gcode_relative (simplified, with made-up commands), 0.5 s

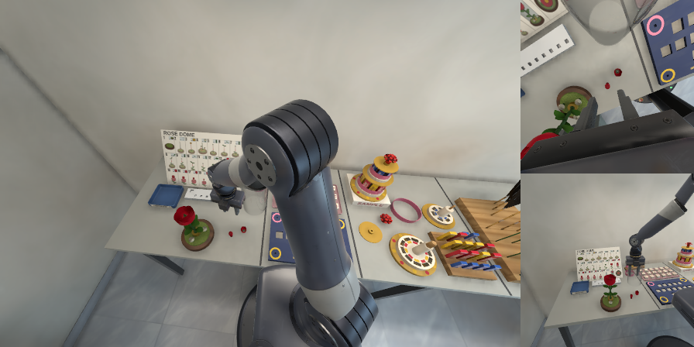R 344 308 190, 0 1 -100, -17 -99 -1, 39. Base. Head 6 50. Camera 17 162 824, 64 6 -77, 10 -100 0

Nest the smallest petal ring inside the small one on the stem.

G91 G1 X8.8 Y-31.3 Z-96.2 A0.0 B0.0 C-3.9 S39.1
